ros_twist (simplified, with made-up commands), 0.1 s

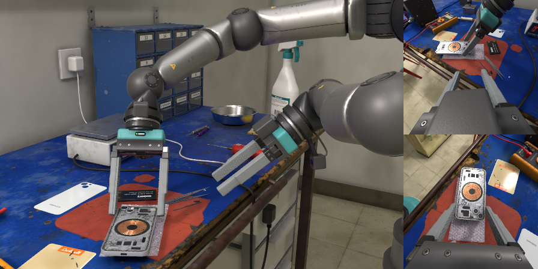R 536 -103 33, 16 54 -83, 96 -28 1, 70. L 387 -93 73, 77 -13 -63, -16 -99 1, 51. Camera 612 570 367, -26 -92 -29, -96 27 1

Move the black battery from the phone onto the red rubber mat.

right_twist: {linear: {x: 0.004, y: 0.001, z: 0.033}, angular: {x: 0.00, y: 0.00, z: 0.00}}
right_gripper: {position: 0.060}
left_twist: {linear: {x: -0.018, y: 0.039, z: 0.013}, angular: {x: 0.00, y: 0.00, z: 0.00}}
left_gripper: {position: 0.051}
